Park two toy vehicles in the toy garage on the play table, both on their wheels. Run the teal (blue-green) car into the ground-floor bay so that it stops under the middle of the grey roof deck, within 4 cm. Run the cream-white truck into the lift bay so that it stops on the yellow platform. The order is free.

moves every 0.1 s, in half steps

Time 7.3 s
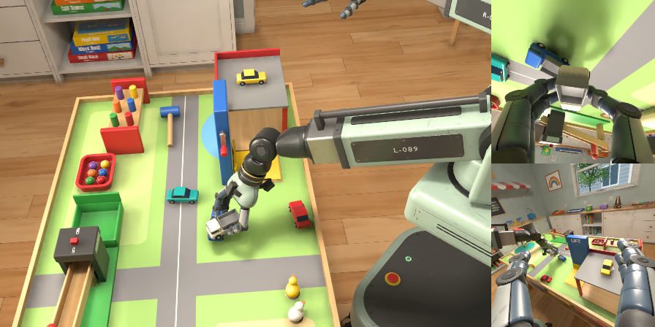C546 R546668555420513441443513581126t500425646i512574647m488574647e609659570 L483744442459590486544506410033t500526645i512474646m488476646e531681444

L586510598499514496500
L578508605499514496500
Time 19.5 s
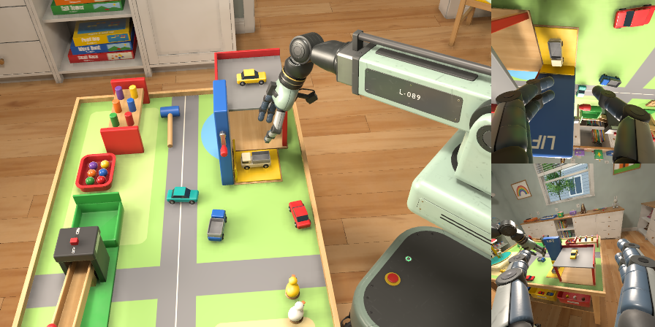C546 R573660589406512469470513595126t500425646i512574647m488574647e637651584 L505713493463593500507502400057t500538645i512463646m488464647e548656478

L448384459504500504500
L436388461506500503500
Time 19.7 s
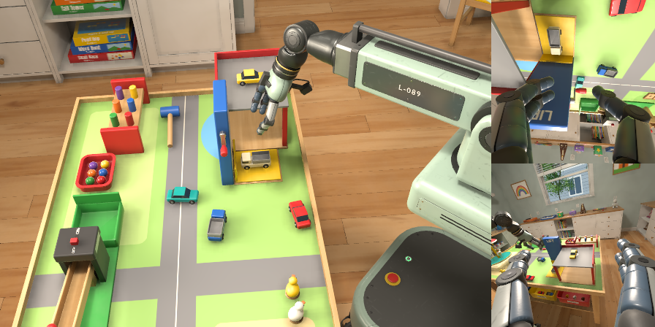C546 R573660589406512469470513595126t500425646i512574647m488574647e638652584 L501703490462592501507504400057t500538645i512463646m488464647e545649474

R500498500 L425396461506500503500
L409410461507500504500
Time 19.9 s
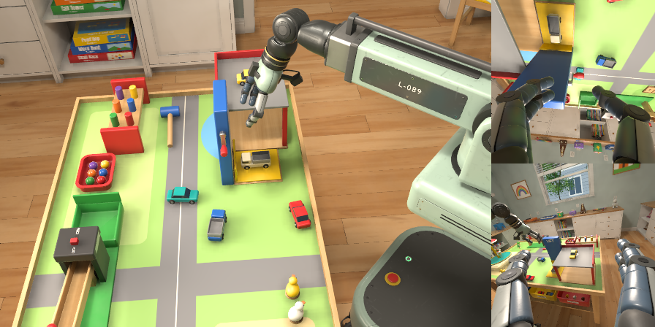C546 R573660589406512469470513595126t500425646i512574647m488574647e638652584 L494694486461592503506506400057t500538645i512463646m488464647e540641471

L397430462507500504500
L385460462507500504500
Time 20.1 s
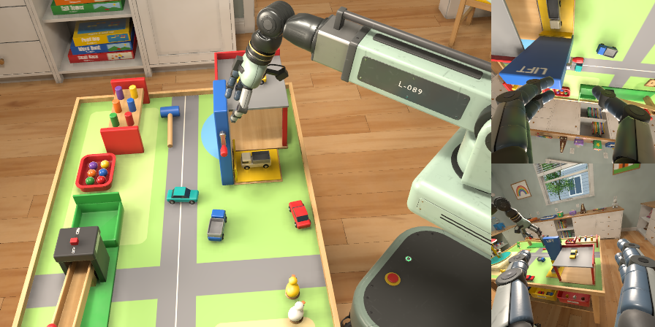C546 R573660589406512469470513595126t500425646i512574647m488574647e638651584 L485688483460592505506508401057t500538645i512463646m488464647e533636468

L378492463506500503500
L385532465506502503500
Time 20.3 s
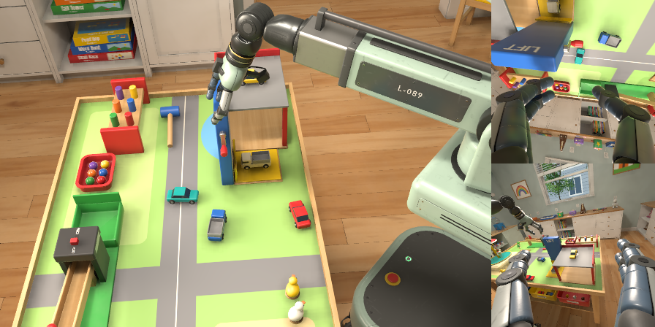C546 R573660589406512469470513595126t500425646i512574647m488574647e638651584 L477688481460591507506510401057t500538645i512463646m488464647e524635466

L396564468506504503500
L417594473504506504500
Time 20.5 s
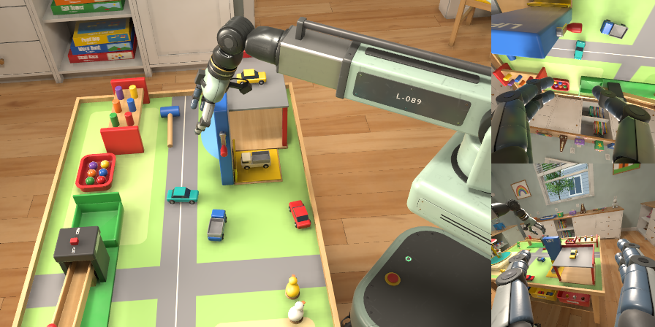C546 R573660589406512469470513595126t500425646i512574647m488574647e638651584 L465694478459591509505512401057t500538645i512463646m488464647e515639463

L436610478501508504500
L455622484498508504500
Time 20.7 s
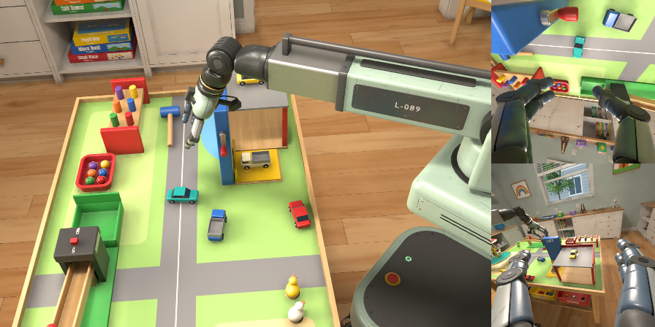C546 R573660589406512469470513595126t500425646i512574647m488574647e638651584 L459704476459590510502512401057t500538645i512463646m488464647e509646461

L469628490497508506500
L480632499494506508500
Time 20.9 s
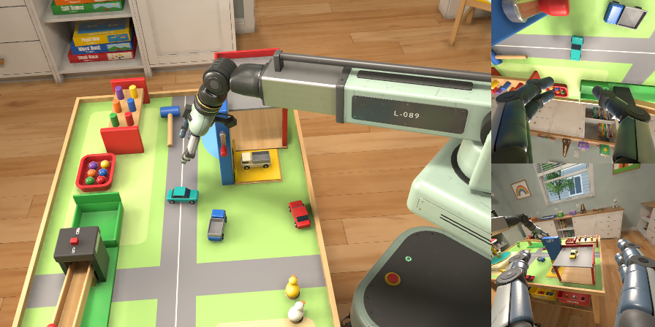C546 R573660589406512469470513595126t500425646i512574647m488574647e638651584 L457716475457590510500511401057t500538645i512463646m488464647e506656460

L486630505491504508500
L491622511490504510500
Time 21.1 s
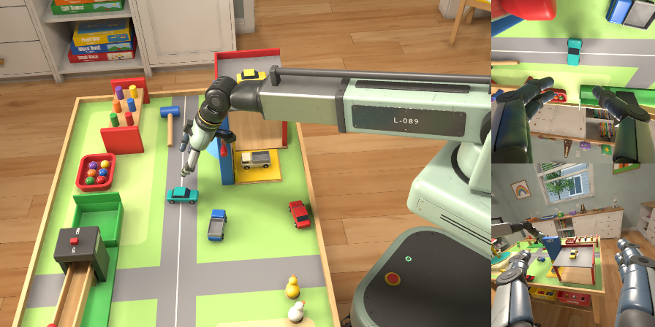C546 R573660589406512469470513595126t500425646i512574647m488574647e638651584 L455727475455589508498508400057t500538645i512463646m488464647e506666461

L497612514491504508500
L500594514491504508500
